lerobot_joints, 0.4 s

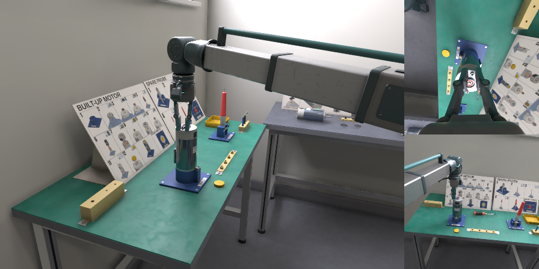R joints 20 96 172 172 0 -95 55, 803 -278 211, 1 0 -100, 97 26 1, 15. Torso joints 651. Base. Camera 452 498 500, 33 -88 -35, -93 -35 2
{"j1.pos": 20.3, "j2.pos": 95.6, "j3.pos": 172.2, "j4.pos": 172.1, "j5.pos": 0.1, "j6.pos": -94.9, "j7.pos": 54.6, "grip.pos": 16, "t1.pos": 650.9, "forward.pos": 0.0, "left.pos": 0.0, "turn_left.pos": 0.0}

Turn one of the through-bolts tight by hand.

{"j1.pos": 20.2, "j2.pos": 95.6, "j3.pos": 171.6, "j4.pos": 171.6, "j5.pos": 0.0, "j6.pos": -95.5, "j7.pos": 34.8, "grip.pos": 16, "t1.pos": 650.9, "forward.pos": 0.0, "left.pos": 0.0, "turn_left.pos": 0.0}
